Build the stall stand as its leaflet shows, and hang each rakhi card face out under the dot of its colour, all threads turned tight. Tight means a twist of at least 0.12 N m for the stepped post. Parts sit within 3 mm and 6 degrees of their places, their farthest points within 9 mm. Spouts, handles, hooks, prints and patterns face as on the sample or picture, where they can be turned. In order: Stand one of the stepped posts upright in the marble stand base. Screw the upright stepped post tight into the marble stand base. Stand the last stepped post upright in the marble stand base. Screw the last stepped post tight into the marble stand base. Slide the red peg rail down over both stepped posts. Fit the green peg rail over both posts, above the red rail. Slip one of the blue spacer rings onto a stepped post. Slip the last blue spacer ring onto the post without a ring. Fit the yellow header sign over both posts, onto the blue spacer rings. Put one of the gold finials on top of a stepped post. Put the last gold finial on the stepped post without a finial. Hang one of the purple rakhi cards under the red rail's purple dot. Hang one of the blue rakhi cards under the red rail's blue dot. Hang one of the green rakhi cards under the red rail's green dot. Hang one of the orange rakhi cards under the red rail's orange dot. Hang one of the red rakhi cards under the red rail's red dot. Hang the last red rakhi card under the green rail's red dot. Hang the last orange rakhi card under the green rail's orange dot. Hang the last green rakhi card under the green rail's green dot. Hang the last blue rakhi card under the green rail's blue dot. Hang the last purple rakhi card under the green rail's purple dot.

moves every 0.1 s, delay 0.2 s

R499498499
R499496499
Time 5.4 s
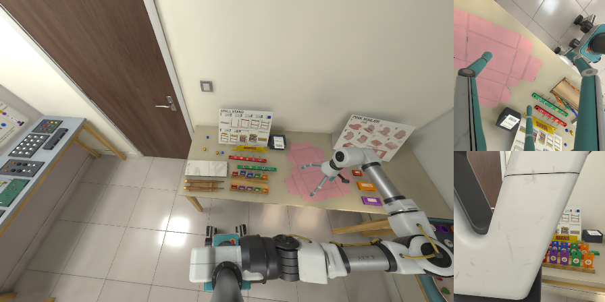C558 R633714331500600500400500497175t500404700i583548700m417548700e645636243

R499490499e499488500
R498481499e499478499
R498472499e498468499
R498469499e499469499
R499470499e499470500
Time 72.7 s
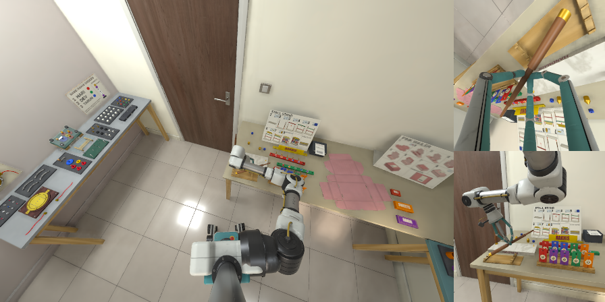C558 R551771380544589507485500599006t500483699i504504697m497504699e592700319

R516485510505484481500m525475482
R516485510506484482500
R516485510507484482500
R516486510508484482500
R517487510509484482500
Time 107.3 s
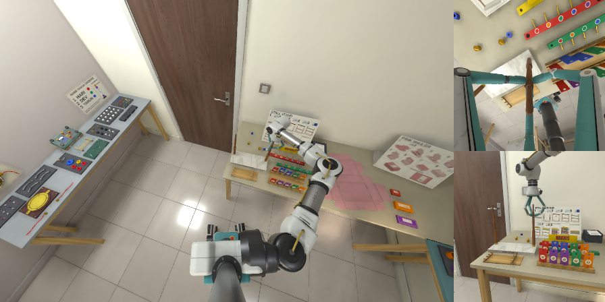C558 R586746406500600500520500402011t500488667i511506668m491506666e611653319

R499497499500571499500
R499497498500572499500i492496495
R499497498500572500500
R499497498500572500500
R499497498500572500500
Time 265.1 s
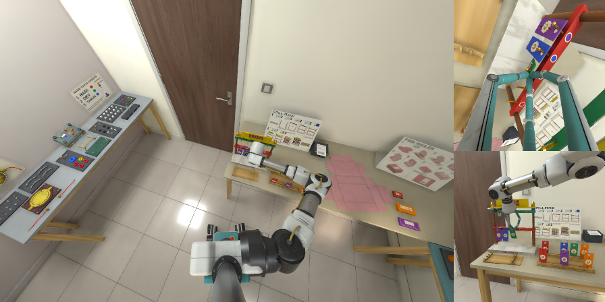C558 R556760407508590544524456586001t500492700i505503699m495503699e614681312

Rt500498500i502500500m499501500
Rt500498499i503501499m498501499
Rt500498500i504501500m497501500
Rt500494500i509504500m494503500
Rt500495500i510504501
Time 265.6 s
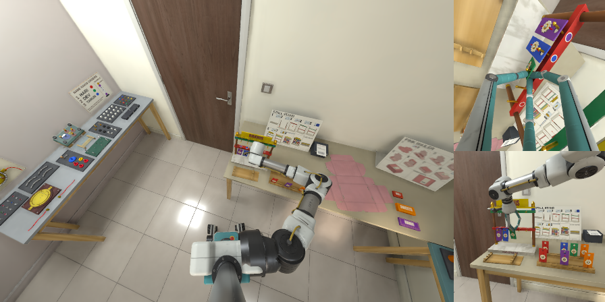C558 R556760407508590544524456586005t500489700i506504699m493505699e614681312

Ri511504501
Ri510503502
R497496498t500501500i510503502
R497491497502500499500
R494489493503500498500
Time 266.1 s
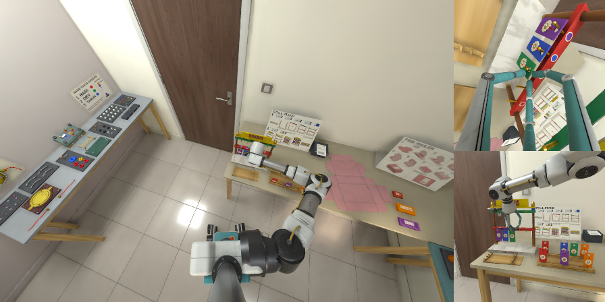C558 R556760407509590544524456586017t500484700i510508698m487508699e614681312

R491489489505501497500i497499500
R487495485505502497500i495498500
R485503485504502497500i495498500e497505501
R487509488503502497500i497499500
R492513493
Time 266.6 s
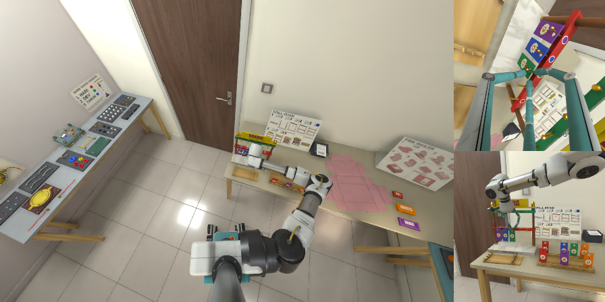C558 R553757405511587547523451584020t500485700i516509700m487508699e614682312

R496511496
R499507498
hold
R499500499
hold
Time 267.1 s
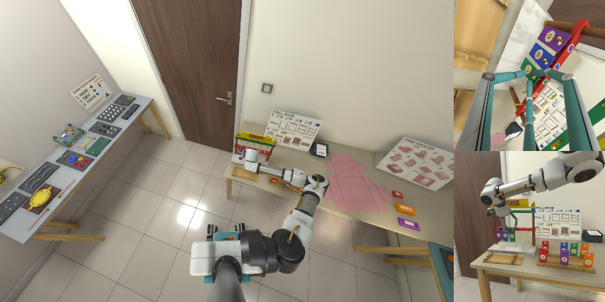C558 R551761402514586549524449582018t500485700i513508700m487508699e613684312

hold
R500498501
R500498503
R500498505499499500500
R500498505
R501498504
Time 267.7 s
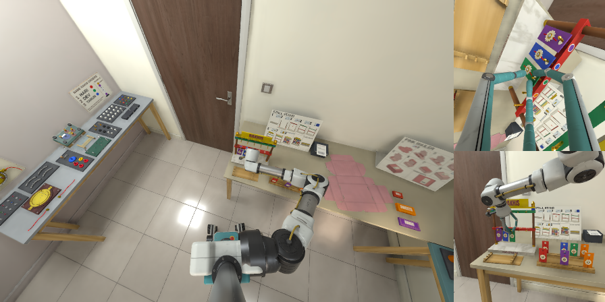C558 R551761403514586549524449582018t500485700i513508700m487508699e613684313

R501499503
hold
R500499501
hold
hold
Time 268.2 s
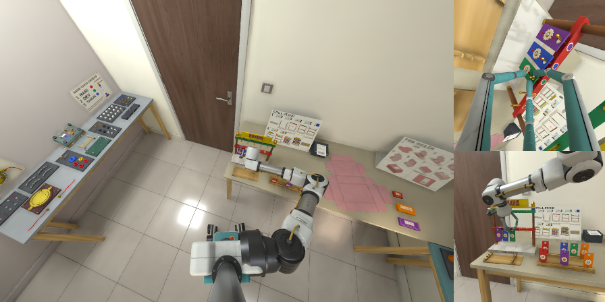C558 R552761404514586549523449583018t500485700i513508700m487508699e612684313

hold
hold
hold
hold
hold
R496498491t500498500i501501500m498501500
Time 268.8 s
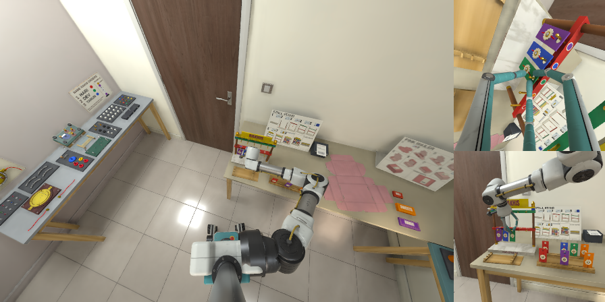C558 R552761405514586549523449583018t500485700i513508700m487508699e612684313

R494498482
R495498472
R498498467499500500500
R511498463497501501500e523493480
R526497462495501502500
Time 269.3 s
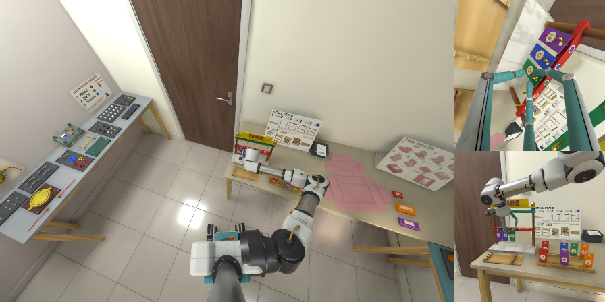C558 R551761400514586549523449583021t500483700i514509700m485509699e613684312

R541496460493501502500
R551495460492501502500
R556495461492501502500
R559496463491501502500
R559496464491501503500
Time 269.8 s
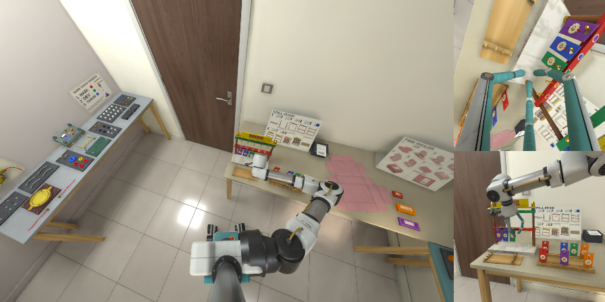C558 R562761385512589543525455586021t500483700i514509700m485509699e625680300

R560496466491501502500
R560496466491501502500
R561496467491501502500
R562497468491501503500
R562498469492501503500
